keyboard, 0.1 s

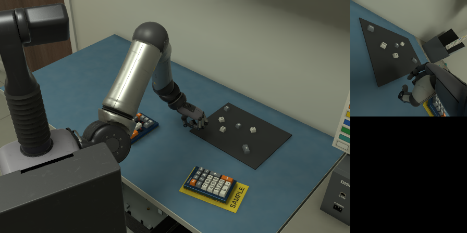R 75 939 1111, 6 100 -1, 96 -6 -26, 8, tips 15 25 91, 15 54 92, 6 37 62, -8 34 55. Base. Camera 1787, 1 62 78, 100 -1 0

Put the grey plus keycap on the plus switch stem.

> d23 s9 q3 j1
